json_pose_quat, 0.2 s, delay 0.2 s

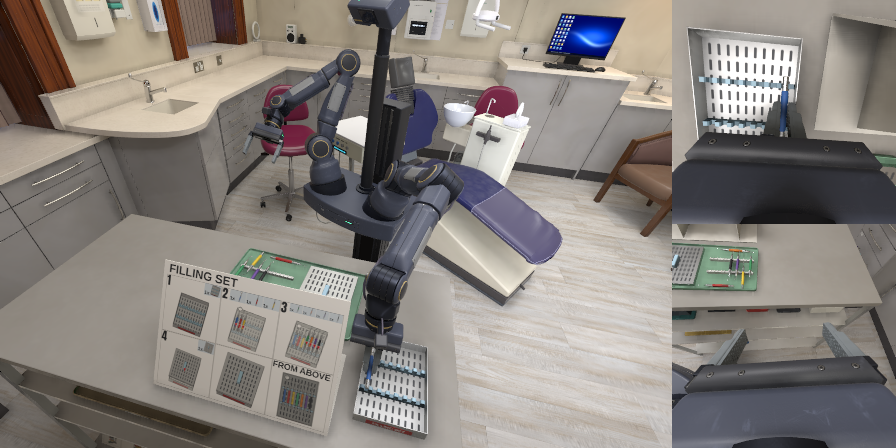R 297 -302 234, 74 20 -64, 38 -91 15, 110. L 647 457 56, 27 12 -96, 40 -91 0, 9. Base. Camera 1024 601 758, -65 -47 -60, -61 79 5
{"right": {"position": [0.297, -0.302, 0.234], "rotation": [0.014, -0.881, -0.207, -0.426], "gripper": 0.110}, "left": {"position": [0.647, 0.457, 0.056], "rotation": [0.031, -0.968, -0.204, -0.145], "gripper": 0.009}, "base": [0.000, 0.000, 0.000]}

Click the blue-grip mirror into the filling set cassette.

{"right": {"rotation": [0.014, -0.880, -0.207, -0.426]}, "left": {"position": [0.648, 0.456, 0.036], "gripper": 0.024}}
